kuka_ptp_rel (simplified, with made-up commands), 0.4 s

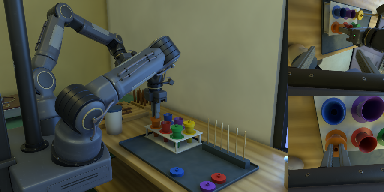R joints -10 72 37 67 -57 71 58, 533 66 916, 0 0 -100, 0 -100 0, 12. L joints 17 33 2 80 19 73 -22, 519 232 1059, 1 -65 -76, 0 -76 65, 91. Torso joints 572. Base. Camera -244 -947 1380, 55 78 -28, 81 -58 -4

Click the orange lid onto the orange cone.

R: PTP_REL {A1 -0.13, A2 0.02, A3 -0.01, A4 -0.23, A5 0.10, A6 0.13, A7 -0.08}
R: GRIP(29.9)
